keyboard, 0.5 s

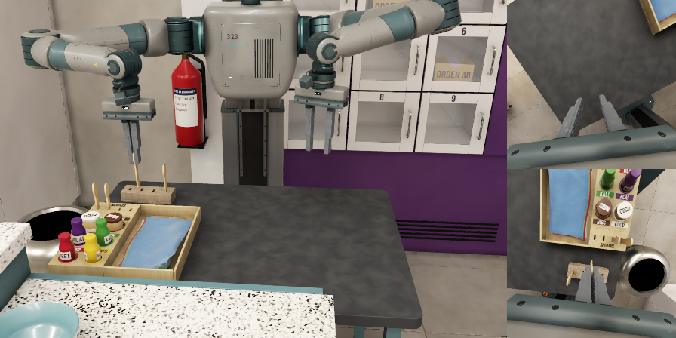R -326 573 1338, 1 100 0, -99 1 12, 3. L 168 532 1311, -1 100 -1, -90 0 44, 38. Base. Camera 731, 0 41 91, 100 1 0

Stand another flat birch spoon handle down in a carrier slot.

R> a29 f8 s52 q1
